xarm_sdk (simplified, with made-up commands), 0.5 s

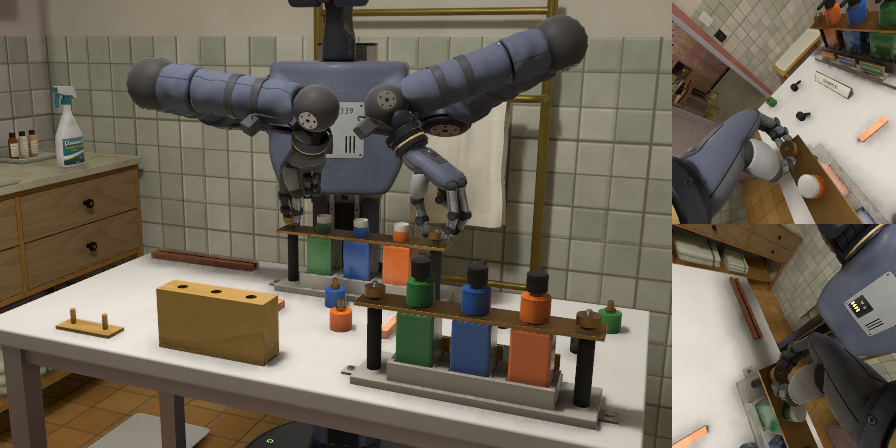R 394 -34 979, 1 0 -100, -92 -40 -1, 19, tips 15 29 124, 23 64 125, 6 61 124, -10 43 56, -22 42 51. L 460 215 978, 0 1 -100, -44 -90 -1, 20, tips 15 -30 124, 24 -66 125, 7 -64 125, -11 -43 56, -22 -42 50. Base. Camera 1655 211 1277, -96 -13 -24, -13 99 0
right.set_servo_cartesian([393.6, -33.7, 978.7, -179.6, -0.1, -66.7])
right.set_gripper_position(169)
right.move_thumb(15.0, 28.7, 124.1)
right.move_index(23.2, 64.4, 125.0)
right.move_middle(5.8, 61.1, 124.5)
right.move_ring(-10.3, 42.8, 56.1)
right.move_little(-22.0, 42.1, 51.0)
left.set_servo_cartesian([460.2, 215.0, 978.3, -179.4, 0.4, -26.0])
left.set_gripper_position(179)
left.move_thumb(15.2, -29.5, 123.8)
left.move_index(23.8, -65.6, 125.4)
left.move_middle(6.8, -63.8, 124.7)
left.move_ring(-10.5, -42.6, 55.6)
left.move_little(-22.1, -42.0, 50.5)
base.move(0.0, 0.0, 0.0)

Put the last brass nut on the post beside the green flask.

right.set_servo_cartesian([395.0, -34.7, 978.3, -179.4, -0.1, -111.0])
right.set_gripper_position(20)
right.move_thumb(17.7, 56.4, 114.0)
right.move_index(21.6, 49.7, 121.1)
right.move_middle(5.2, 48.5, 119.1)
right.move_ring(-10.7, 42.3, 56.0)
right.move_little(-21.6, 42.1, 51.0)
left.set_servo_cartesian([460.3, 216.9, 977.1, -179.5, 0.5, -74.9])
left.set_gripper_position(25)
left.move_thumb(19.1, -57.0, 113.8)
left.move_index(21.3, -49.3, 120.5)
left.move_middle(5.9, -52.3, 120.1)
left.move_ring(-10.5, -43.5, 55.4)
left.move_little(-21.5, -41.5, 50.9)
